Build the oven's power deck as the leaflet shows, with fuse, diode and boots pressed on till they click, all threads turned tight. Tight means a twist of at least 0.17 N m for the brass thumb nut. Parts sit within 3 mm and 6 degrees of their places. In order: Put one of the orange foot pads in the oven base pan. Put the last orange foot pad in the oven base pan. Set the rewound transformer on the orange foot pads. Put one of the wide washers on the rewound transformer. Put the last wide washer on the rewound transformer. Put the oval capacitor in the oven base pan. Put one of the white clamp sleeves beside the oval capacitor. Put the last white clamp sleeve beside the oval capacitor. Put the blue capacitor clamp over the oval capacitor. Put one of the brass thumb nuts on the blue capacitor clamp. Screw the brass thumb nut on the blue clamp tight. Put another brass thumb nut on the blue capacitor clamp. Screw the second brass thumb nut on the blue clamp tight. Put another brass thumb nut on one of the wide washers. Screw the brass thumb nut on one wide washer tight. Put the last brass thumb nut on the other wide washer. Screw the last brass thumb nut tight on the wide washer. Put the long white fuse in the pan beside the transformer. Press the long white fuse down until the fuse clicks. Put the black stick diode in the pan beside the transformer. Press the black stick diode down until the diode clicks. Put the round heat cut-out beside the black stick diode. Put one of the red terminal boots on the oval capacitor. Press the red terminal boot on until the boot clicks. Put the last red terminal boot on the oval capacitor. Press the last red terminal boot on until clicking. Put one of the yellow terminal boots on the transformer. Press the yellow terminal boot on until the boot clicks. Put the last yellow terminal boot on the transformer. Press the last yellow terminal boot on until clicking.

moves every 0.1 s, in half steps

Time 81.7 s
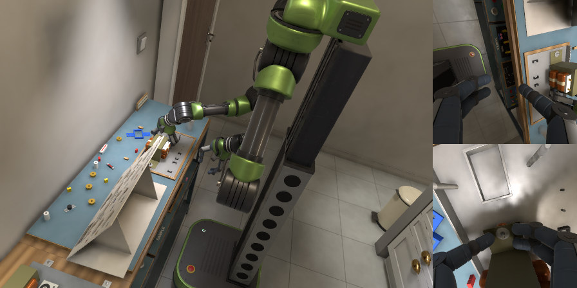C538 R488752536500600500591500459024t500476629i512518630m488518631e585676552 L536725483467594508419467548043t500530645i512470647m488470647e547656390

hold
hold
R504498502
R508486502500500504500t500500501
R516472504500500510500t500501501 L502496502
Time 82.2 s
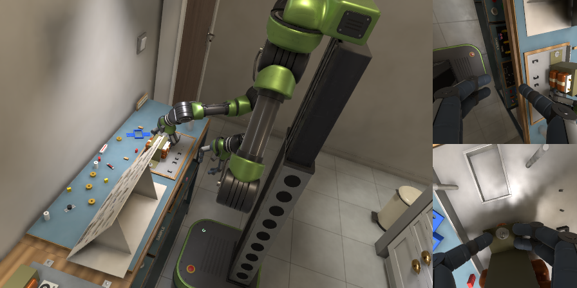C538 R488751536499600500591501459027t500475630i512519630m488519631e585676552 L536725483467594508419467548043t500530645i512470647m488470647e547656390

R540460506502500520500t500503500 L502484502
R570452513504498530500t500505500 L498468506
R610448517506498538500 L486454520498498498500
R640444521506498542500 L468446540498494496500
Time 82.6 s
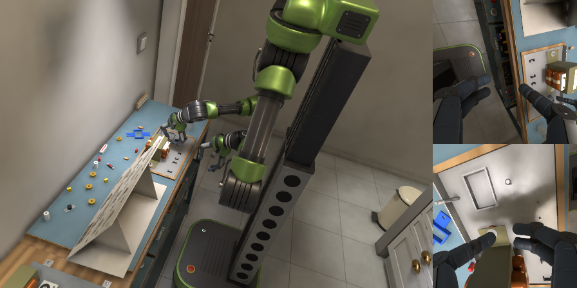C538 R498744538484599502590516460022t500479630i512519630m488519631e600675557 L535721485467594508419468548043t500530645i512470647m488470647e549656390

R656446523508498540500 L443456568500480490500
R662446527506498536500 L423472589504464484500
R656448529506498528500 L415490607506450478500
R652450533506500522500 L415502617508444476500
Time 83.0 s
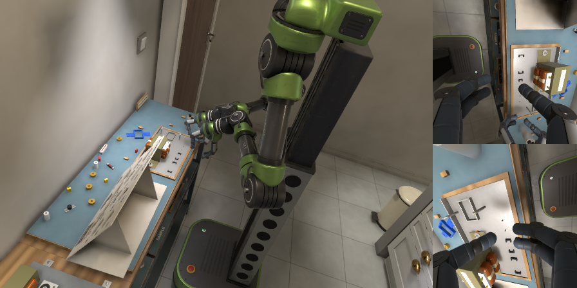C538 R523736541466594506586533461022t500480630i512519630m488519631e624667574 L525717497475597504409475532043t500531645i512470647m488470647e569665402

R638454535504500514500 L429510621506442478500
R622458535 L445512622506446480500
R610460535502500502500 L459512620504450484500
R596464533502500496500 L471512628504452484500
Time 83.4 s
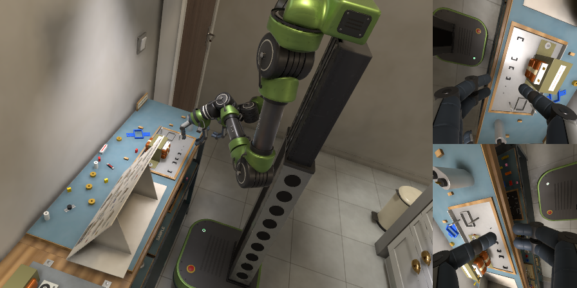C538 R542729547462592507584538462022t500480630i512519630m488519631e624656600 L516719516484599501401484504043t500531645i512470647m488470647e567675429

R584468533504502494500 L479514640504450484500
R566474529504502492500 L487514656502450484500
R548480524502502492500 L493514666502450486500
R530486516502500492500 L499514672502454488500
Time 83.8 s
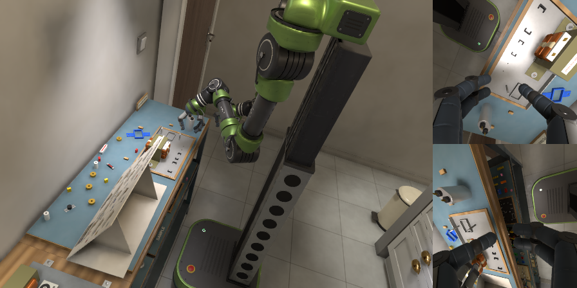C538 R551725551465593508585535462022t500480630i512519630m488519631e604649617 L514722540493600499403493477043t500531645i512470647m488470647e559675458

L503514672502458488500
L509512668502462490500
L511514660502466490500
L511514640502474494500
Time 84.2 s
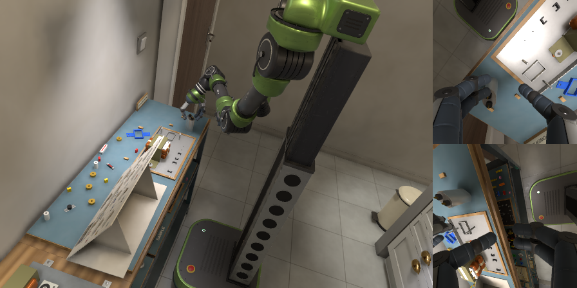C538 R553725552467594508586534462022t500480630i512519630m488519631e601648619 L515724566498600499409498458043t500531645i512470647m488470647e553666487

L509514616502482496500
L507516582502490498500
L506518552
L506514524
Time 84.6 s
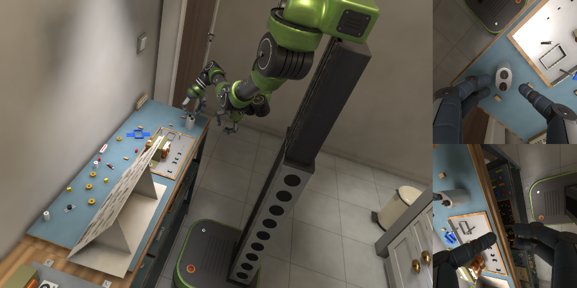C538 R553725552467594508586534462022t500480630i512519630m488519631e601648619 L516727580500600499412499453043t500531645i512470647m488470647e550654505

L504508508
L504502500502500500500
L502500498
hold
hold
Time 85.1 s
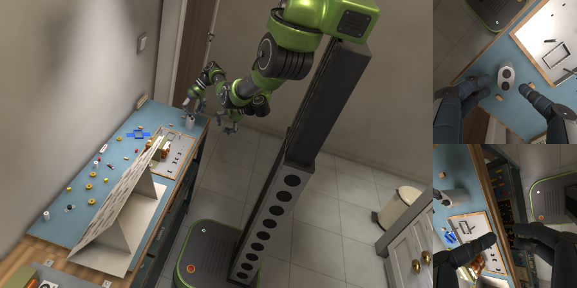C538 R553725552467594508586534462022t500480630i512519630m488519631e601648619 L516728581500600500412500453043t500531645i512470647m488470647e550653507

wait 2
R502500496 L500498496
R502500494
hold
L500498496
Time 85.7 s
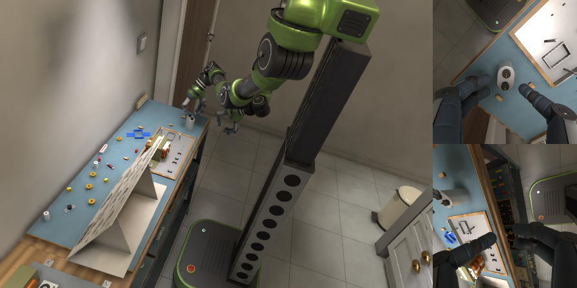C538 R553725552467594508586534462022t500480630i512519630m488519631e601648619 L516728581500600500412500453043t500531645i512470647m488470647e550653507

hold
hold
hold
L502520496
L502542498500498500500
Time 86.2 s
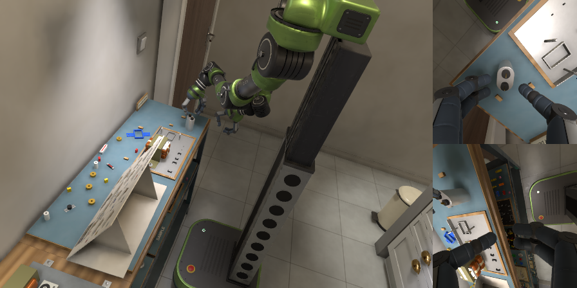C538 R553725552467594508586534462022t500480630i512519630m488519631e601648619 L516729581500600500412500453043t500531645i512470647m488470647e550653506

L502552498
L502548498
L502538496
L502528496
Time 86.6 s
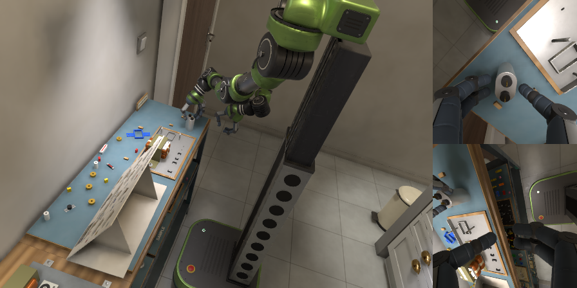C538 R553725552467594508586534462022t500480630i512519630m488519631e601648619 L516737581500600499412500452043t500531645i512470647m488470647e549649510

L502520496
L502514498502500500500
hold
hold
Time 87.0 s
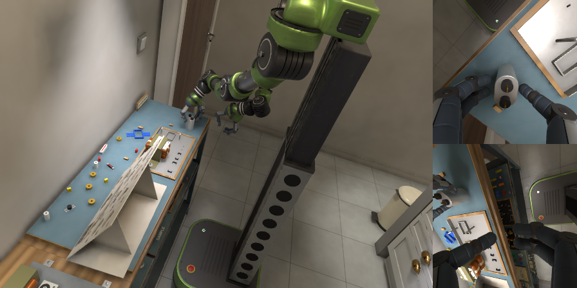C538 R553725552467594508586534462022t500480630i512519630m488519631e601648619 L516739581500600500412500452043t500531645i512470647m488470647e548648512

hold
Lt500496500i500504500m500504500
Li500505500m500505500
Lt500496500i500505500m500505500
Lt500496500i500505500m500505500
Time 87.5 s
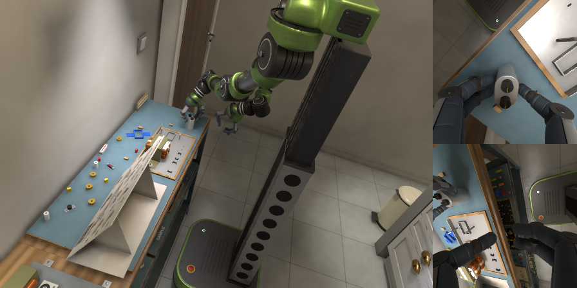C538 R553725552467594508586534462022t500480630i512519630m488519631e601648619 L516739581500600500412500452035t500527645i512475647m488475647e548648512

Lt500496500i500505500m500505500
Lt500499500i500505500m500505500
Lt500501500i500505500m500505500
Lt500493498i500505498m500505498
Lt500483495i500510497m500510497
Lt500476491i500514495m500514495
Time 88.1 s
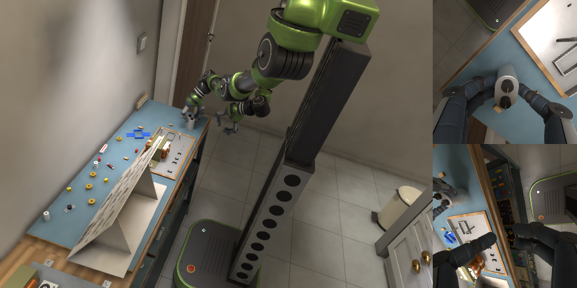C538 R553725552467594508586534462022t500480630i512519630m488519631e601648619 L516739581500600500412500452028t500525645i512479646m488479646e548648512

Lt500478492m500514495
Li500516494m500516494
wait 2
L500490496
L500482496500502500500
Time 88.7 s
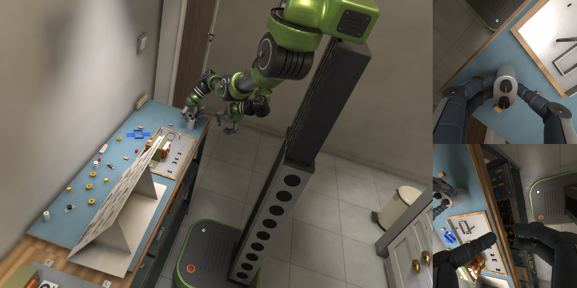C538 R553725552467594508586534462022t500480630i512519630m488519631e601648619 L516739581500600500412500452027t500523645i512479646m488479646e548648512

L496472490500510500500
L488466482500520500500
L472466462500536500500
L452468442500552500500
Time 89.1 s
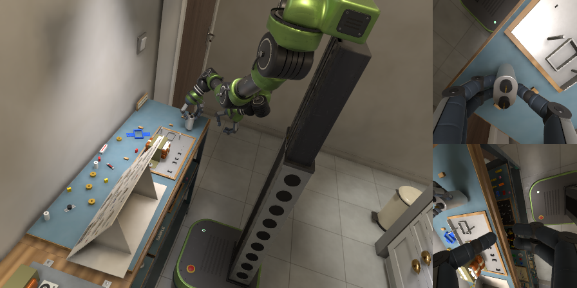C538 R553725552467594508586534462022t500480630i512519630m488519631e601648619 L514735579500600500409500459027t500523645i512479646m488479646e549654505

L437472419500564500500
L427474409500570502500
L423478405500570502500
L425484407500568502500
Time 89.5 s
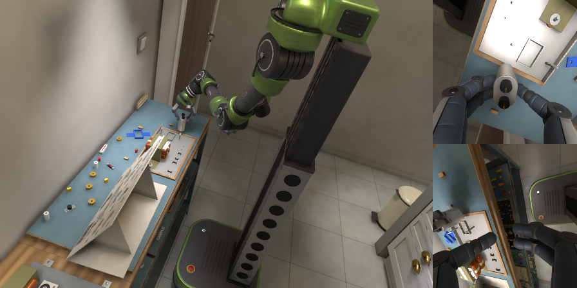C538 R553725552467594508586534462022t500480630i512519630m488519631e601648619 L504732567501600500400501493027t500523645i512479646m488479646e549666487

L437494421500560502500
L449508436500550502500
L468518458500534502500
L482522476
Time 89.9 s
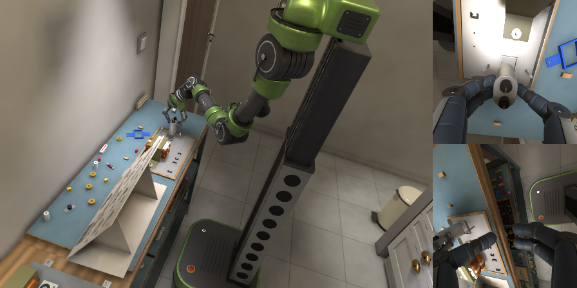C538 R553725552467594508586534462022t500480630i512519630m488519631e601648619 L495732556500600500402500521027t500523645i512479646m488479646e549671475

L494518488
hold
hold
hold
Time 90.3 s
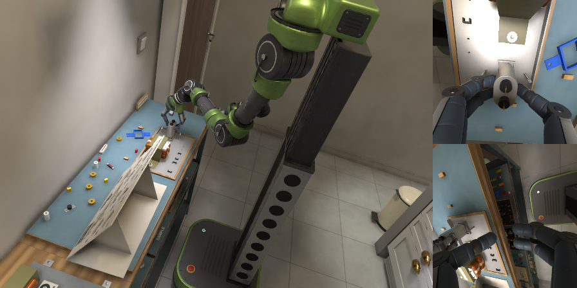C538 R553725552467594508586534462022t500480630i512519630m488519631e601648619 L494734555500600500403500525027t500523645i512479646m488479646e549671473

hold
L506498492512498506500
L508500488520498512500
L510504484522498514500
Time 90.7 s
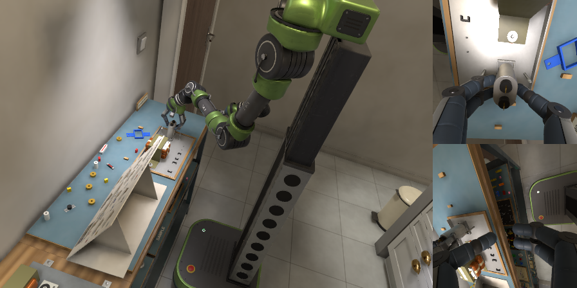C538 R553725552467594508586534462022t500480630i512519630m488519631e601648619 L494735555498600503403497524027t500523645i512479646m488479646e551672471

L508506486518500512500
L508506488
L508504488
L504502494498500496500
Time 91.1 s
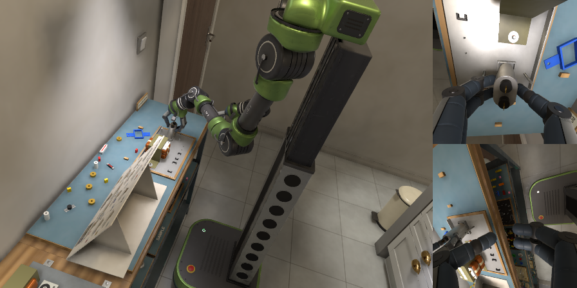C538 R553725552467594508586534462022t500480630i512519630m488519631e601648619 L496736553493599511403490524027t500523645i512479646m488479646e553674465

L500502498490500490500
L494504504486500488500
L492504508484500486500
L492504510486500488500
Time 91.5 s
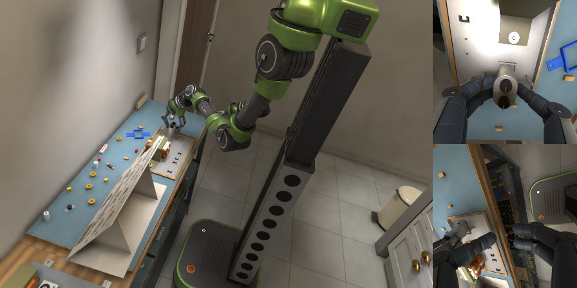C538 R553725552467594508586534462022t500480630i512519630m488519631e601648619 L495737554499600504403498524027t500523645i512479646m488479646e551673469

L494500510488500490500
L496500506
hold
hold
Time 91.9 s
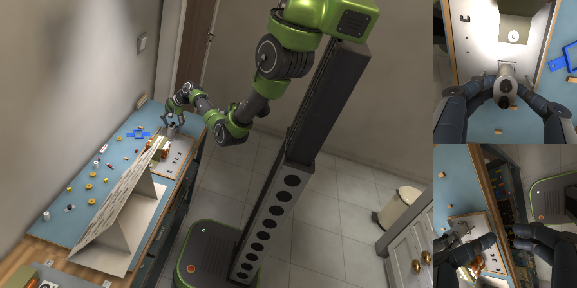C538 R553725552467594508586534462022t500480630i512519630m488519631e601648619 L494737555502600500403502524027t500523645i512479646m488479646e549671474

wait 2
Rt500498502i500502502m500502502
Rt500486511i500513511m500513511
Rt500466517i500534517m500533517
Rt500454513i500543514m500543514
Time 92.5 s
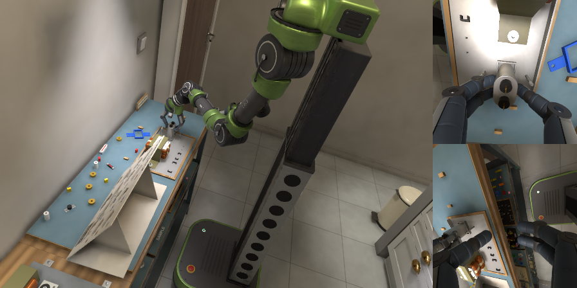C538 R553725552467594508586534462048t500466641i512532641m488532642e601648619 L494737555502600500403502524027t500523645i512479646m488479646e548671474

Rt500460505i500538506m500538506
hold
Rt500489498i500513498m500513498
hold
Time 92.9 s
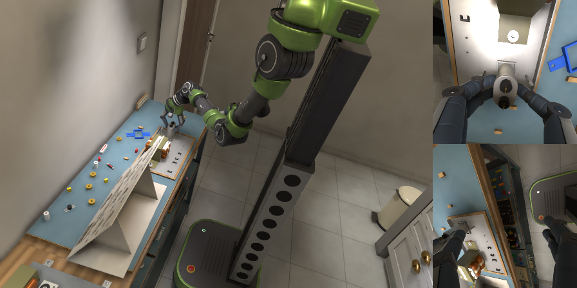C538 R553725552467594508586534462124t500427646i512568648m488568648e601648619 L494737555502600500403502524027t500523645i512479646m488479646e548671474

hold
Rt500509500i500491500m500492499 L502500496
Rt500513500i500488500m500489500 L502504496t500485495i500513496m500513496
Rt500512500i500489500m500489500 Lt500495499i500504499m500504499
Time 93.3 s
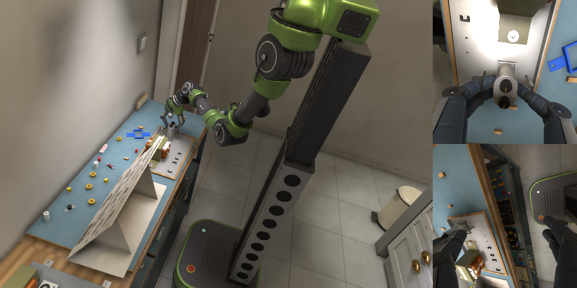C538 R553725552467594508586534462115t500433646i512565647m488565647e601648619 L494737555502600500403502524027t500523645i512479646m488479646e549671474

Rt500511500i500490500m500489500 Lt500501500i500499500m500499500
Rt500512500i500489500m500489500 Lt500502500i500498500m500498500
Rt500511500i500489500m500490500 Lt500503500i500497500m500497500
Rt500511500i500489500m500490500 Lt500504500i500496500m500496500
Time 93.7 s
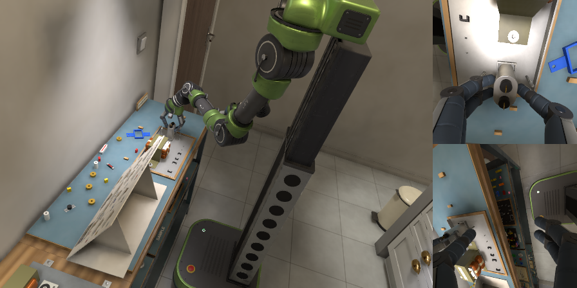C538 R553725552467594508586534462089t500447646i512552647m488553647e601648619 L494738555502600500403502524032t500526645i512476647m488477647e549671474

Rt500501500i500499500m500499500 Lt500505500i500495500m500495500
Rt500505500i500497500m500496500 Lt500503500
Rt500504500i500496500m500496500 Li500497500m500497500
Ri500496500m500496500
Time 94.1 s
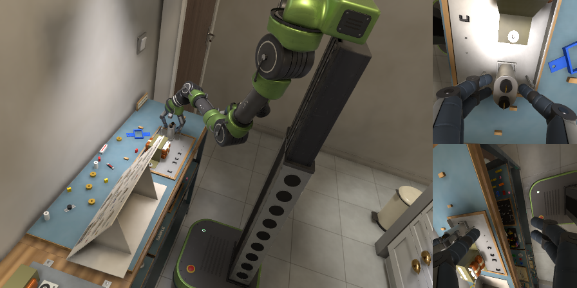C538 R553725552467594508586534462078t500453646i512547647m488548647e601648619 L494738555502600500403502524041t500530645i512472647m488472647e549671474

Ri500497500m500496500
Rt500503500i500498500m500498500
Rt500501500 L502496498
Rt500503500i500498500m500499500 L500484498498500500500
Rt500499500i500500499 L498466496
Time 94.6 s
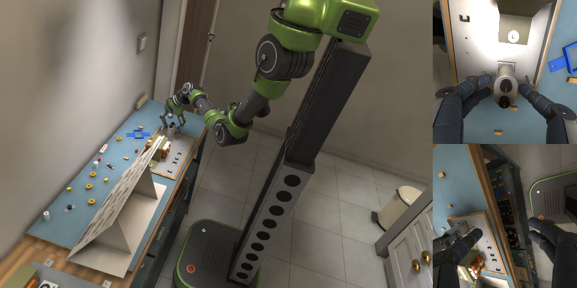C538 R553725552467594508586534462071t500456646i512544647m488545647e601648619 L494737555502600500403502524042t500530645i512471647m488471647e549671474

L484444486496500498500
L464432470494498496500t500497501i500505500m500505500
L430438443494496494500t500490501m500510500
L403452417492490492500t500490500i500506500m500505500
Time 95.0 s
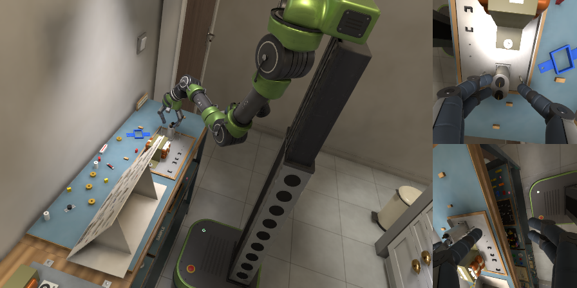C538 R553725552467594508586534462072t500455646i512544646m488544647e601648619 L490729552504600498403504523035t500527646i512474647m488475647e547671473

Ri500500501 L383472395492476494500t500494500i500506500m500506500
L375488385492462496500t500497500i500506500m500504500
L377498381494448498500t500497499i500502499m500503499
L381504381496440500500t500490497i500506498m500508498
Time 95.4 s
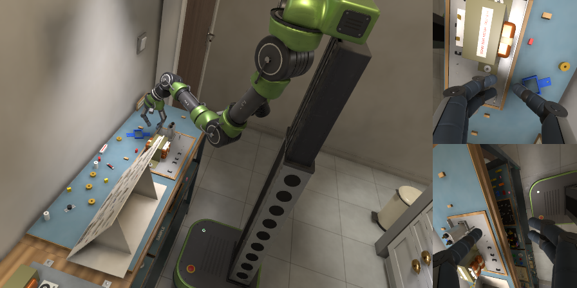C538 R553725552467594508586534462072t500455646i512544647m488544647e601648619 L471726536508600495401508507022t500520646i512480647m488481647e541670472

L383506381496434502500t500499500i500501500m500501500
L385508379496430504500t500502501
L387512379496428506500i500499501
L389514379496428508500
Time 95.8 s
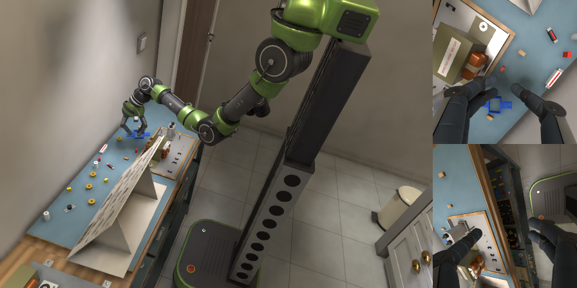C538 R553725552467594508586534462072t500455646i512544647m488544647e601648619 L453727518509600496404507471020t500518645i512481647m488482647e532668470

L391518377498428508500
L391520377500430510500
L393526379500440510500
L399534383502452510500
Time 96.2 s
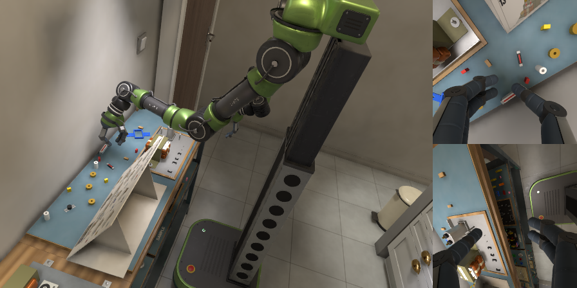C538 R553725552467594508586534462072t500455646i512544647m488544647e601648619 L438730502506600498419504442021t500519646i512481647m488482647e522664469

L417544401502468510500
L439552424502482510500
L462552452
L482542474
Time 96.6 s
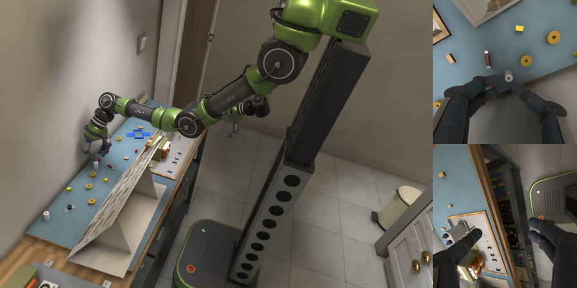C538 R553725552467594508586534462072t500455646i512544647m488544647e600648619 L424738487501600500430501428021t500519646i512481647m488482647e513659467

L494528488
hold
hold
hold
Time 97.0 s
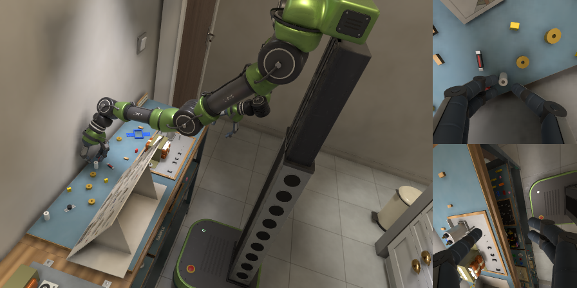C538 R553725552467594508586534462072t500455646i512544647m488544647e600648619 L423742485500600500431500428021t500519646i512481647m488482647e511658467

hold
L502516500
L504532500502502502500
L504538500
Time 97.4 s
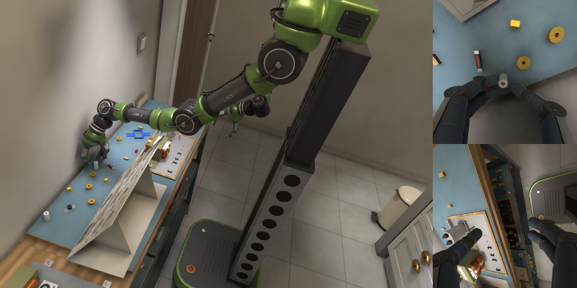C538 R553725552467594508586534462072t500455646i512544647m488544647e600648619 L423744486500600500430500428021t500519646i512481647m488482647e511657467

L504534500
L502522498
L502514498
L502508498
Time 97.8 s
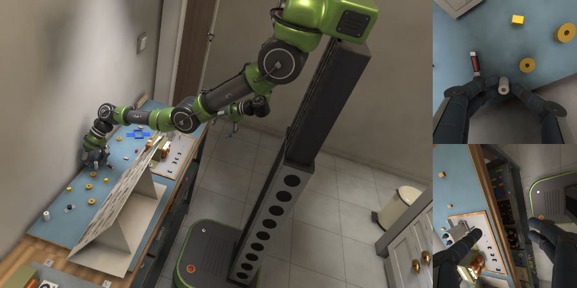C538 R553725552467594508586534462072t500455646i512544647m488544647e600648619 L423748486500600500430500429021t500519646i512481647m488482647e509656468

hold
hold
Lt500495500i500504500m500504500
Li500505500m500505500
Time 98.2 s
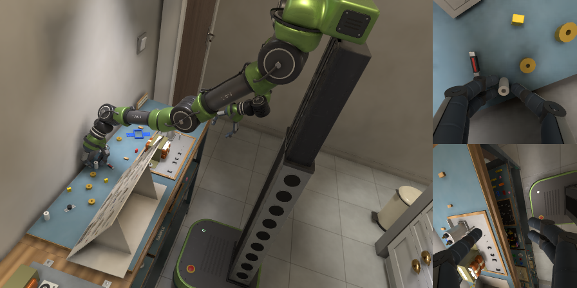C538 R553725552467594508586534462072t500455646i512544647m488544647e600648619 L423749486500600500430500429017t500517646i512483647m488483647e508656468

Lt500494500i500505500m500505500
Lt500494500i500505500m500505500
Lt500494500i500505500m500505500
Lt500494500i500505500m500505500
